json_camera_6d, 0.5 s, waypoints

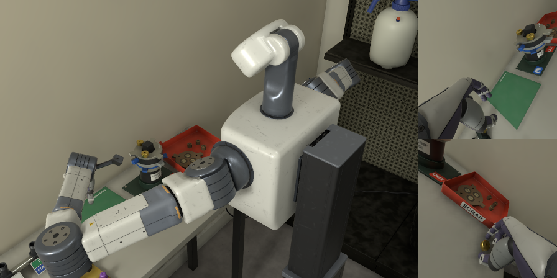R 92 76 1896, 1 80 60, -71 -42 56, 20, tips 15 22 124, 15 71 125, 6 43 74, -10 40 66, -22 39 60. L -363 167 1512, 1 79 61, 43 55 -72, 38, tips 15 -20 124, 24 -73 125, 6 -73 125, -10 -40 66, -22 -39 59. Base. Camera 1227, -1 -80 -61
{"right": {"position": [0.092, 0.076, 1.896], "rotation": [-0.705, 0.432, -0.562, -0.709, -0.423, 0.565], "gripper": 0.020, "thumb": [0.015, 0.022, 0.124], "index": [0.015, 0.071, 0.125], "middle": [0.006, 0.043, 0.074], "ring": [-0.010, 0.040, 0.066], "little": [-0.022, 0.039, 0.060]}, "left": {"position": [-0.363, 0.167, 1.512], "rotation": [0.903, -0.265, 0.339, 0.430, 0.546, -0.719], "gripper": 0.038, "thumb": [0.015, -0.020, 0.124], "index": [0.024, -0.073, 0.125], "middle": [0.006, -0.073, 0.125], "ring": [-0.010, -0.040, 0.066], "little": [-0.022, -0.039, 0.059]}, "base": [0.000, 0.000, 0.000]}

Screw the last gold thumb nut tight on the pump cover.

{"right": {"position": [0.092, 0.076, 1.896], "rotation": [-0.706, 0.432, -0.562, -0.708, -0.424, 0.565], "gripper": 0.013, "thumb": [0.015, 0.026, 0.124], "index": [0.015, 0.064, 0.125], "middle": [0.006, 0.043, 0.074], "ring": [-0.010, 0.040, 0.066], "little": [-0.021, 0.039, 0.059]}, "left": {"position": [-0.363, 0.167, 1.512], "rotation": [0.903, -0.265, 0.339, 0.430, 0.546, -0.719], "gripper": 0.038, "thumb": [0.015, -0.020, 0.124], "index": [0.024, -0.074, 0.126], "middle": [0.006, -0.074, 0.126], "ring": [-0.010, -0.040, 0.066], "little": [-0.021, -0.038, 0.059]}, "base": [0.000, 0.000, 0.000]}
